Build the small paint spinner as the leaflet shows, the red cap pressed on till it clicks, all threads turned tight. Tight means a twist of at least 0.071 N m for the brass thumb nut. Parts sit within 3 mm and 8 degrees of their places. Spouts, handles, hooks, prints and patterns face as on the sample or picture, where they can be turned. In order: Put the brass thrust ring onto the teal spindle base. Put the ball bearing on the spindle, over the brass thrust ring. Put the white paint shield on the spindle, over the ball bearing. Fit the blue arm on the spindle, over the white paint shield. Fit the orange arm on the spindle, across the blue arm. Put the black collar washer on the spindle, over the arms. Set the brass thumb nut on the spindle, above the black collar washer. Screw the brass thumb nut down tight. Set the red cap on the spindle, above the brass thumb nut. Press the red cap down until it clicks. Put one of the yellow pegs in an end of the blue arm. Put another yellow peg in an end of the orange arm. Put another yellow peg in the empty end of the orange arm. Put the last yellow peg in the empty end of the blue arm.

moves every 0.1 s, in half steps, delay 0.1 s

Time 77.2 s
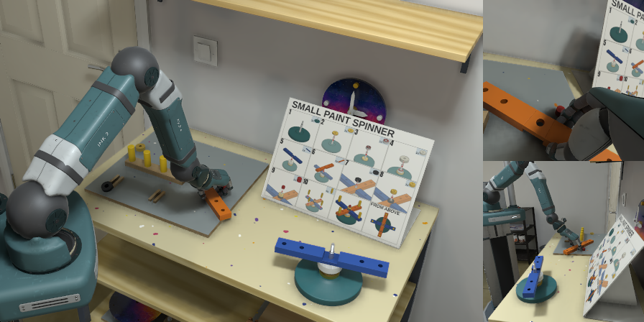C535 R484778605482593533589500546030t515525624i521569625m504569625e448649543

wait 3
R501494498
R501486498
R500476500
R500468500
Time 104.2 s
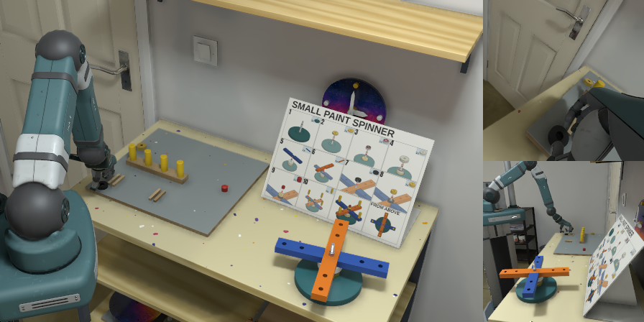C535 R403779617479597507531500595023t517520606i516573608m507543574e407646554

R500508500
R500516500
R500518500
R500518500
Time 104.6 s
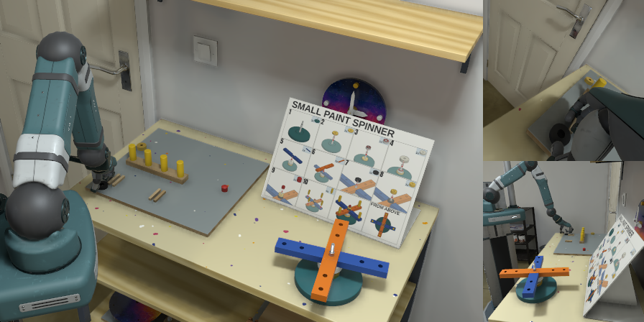C535 R403781617479597507531501595023t517520606i516573608m507543574e407648556

hold
hold
hold
Rt501505500i501495500
hold
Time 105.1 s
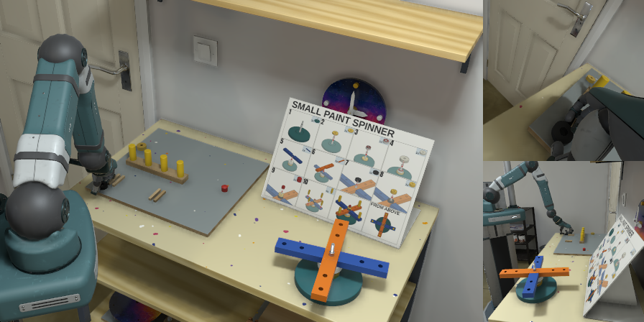C535 R403783617479597507531500595022t517521606i517572608m507543574e407649556

Ri500495500
Ri501495500
Rt499499499i500498499
Rt499501499i500497498m500500497
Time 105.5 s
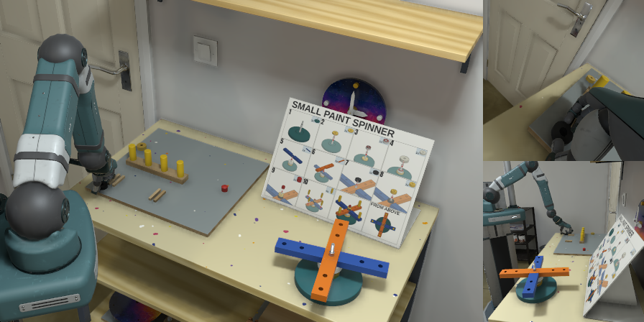C535 R403783617479597507531500595017t517523607i517568608m507543574e407649556

Rt500504498i501496497
Rt500505499m500500497
Rt500506499i501494499m500500497
Rt500503499i500495499m500500497
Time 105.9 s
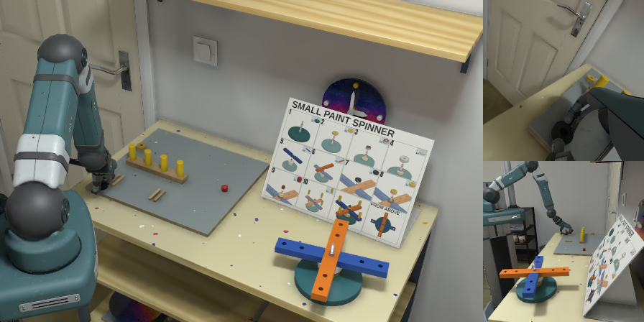C535 R403783617479597507531500595017t517524606i517568607m507543571e407649556

Rt500502499i500497499m500500497
R500494500m500500497
R500488500
R500484500m500501499
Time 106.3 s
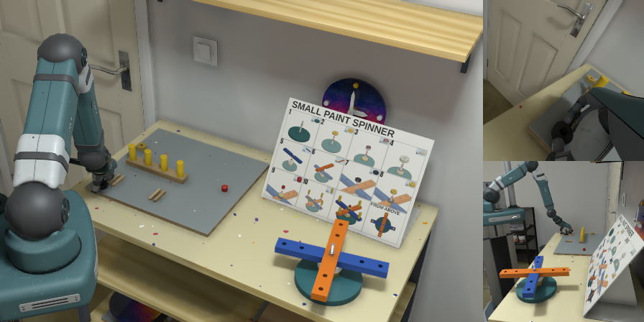C535 R403782617479597507531501595017t517525606i517569608m507543567e407648556

R500484500
R500488500
hold
hold
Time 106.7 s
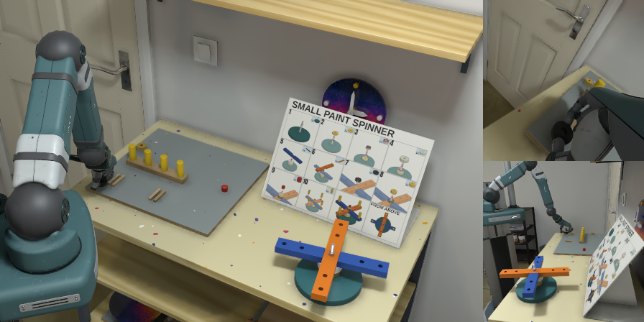C535 R403779617479597507531500595017t517525606i517569608m507544567e407646554

hold
R508480495500502500500
R519460488500504500500
R545446474500510500500
R567442462500516500500
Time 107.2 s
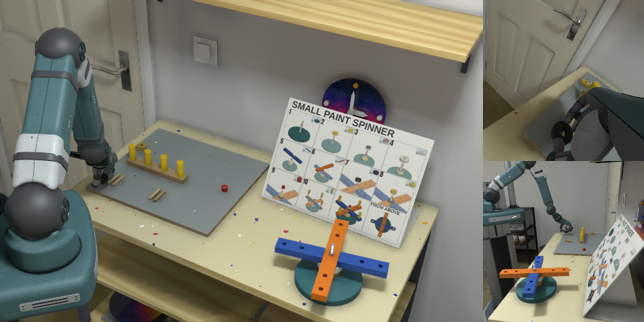C535 R405774616479597507533500594017t517525606i517569608m507544567e410640550

R582448452500520500500
R590458448498522499500i501496499
R596464445498524499500t500502499i501495499m500500499
R599470444498524499500t500503499m500500498
